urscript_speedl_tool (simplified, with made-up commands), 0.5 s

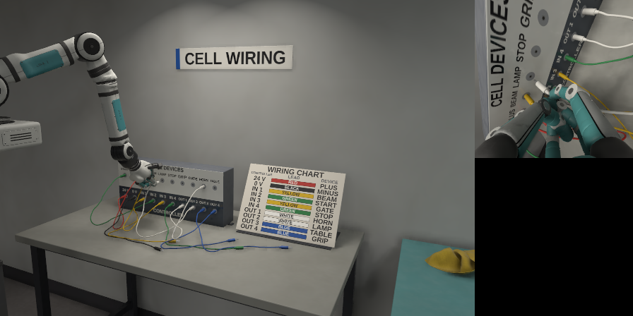R -375 468 1674, 31 71 63, -78 57 -27, 16, tips 0 28 97, 5 -5 142, -7 -11 122, -6 3 142, -26 -8 109. Base. Camera 643, 0 20 98, 100 -1 0

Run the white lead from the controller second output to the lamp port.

speedl(in_tool([0.000, -0.004, 0.002, 0.00, 0.00, 0.00]), a=5)
rq_move(228)
set_thumb([0.000, 0.000, 0.000])
set_index([0.000, 0.000, 0.000])
set_middle([0.000, 0.000, 0.000])
set_ring([0.000, 0.000, 0.000])
set_little([0.000, 0.000, 0.000])
set_base([0.000, 0.000, 0.000])
